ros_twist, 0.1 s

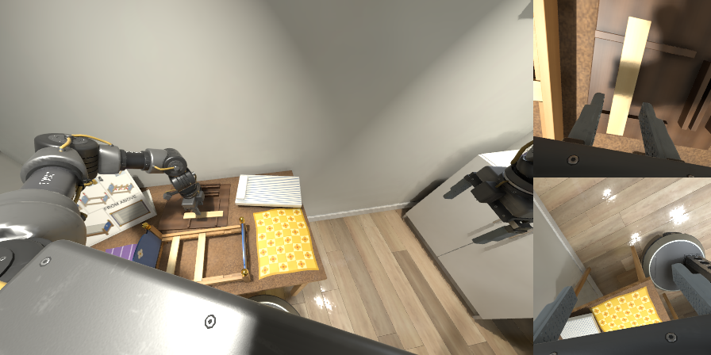R 450 -397 423, 0 0 -100, -98 -18 0, 110. L 443 425 104, 0 0 -100, 96 29 0, 41. Base. Camera 124 20 818, 62 16 -77, 26 -97 0

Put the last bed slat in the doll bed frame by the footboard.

right_twist: {linear: {x: 0.000, y: 0.000, z: 0.000}, angular: {x: 0.00, y: 0.00, z: 0.00}}
right_gripper: {position: 0.110}
left_twist: {linear: {x: 0.007, y: -0.001, z: -0.005}, angular: {x: -0.02, y: -0.02, z: 0.01}}
left_gripper: {position: 0.041}
cmd_vel: {linear: {x: 0.000, y: 0.000}, angular: {z: 0.00}}
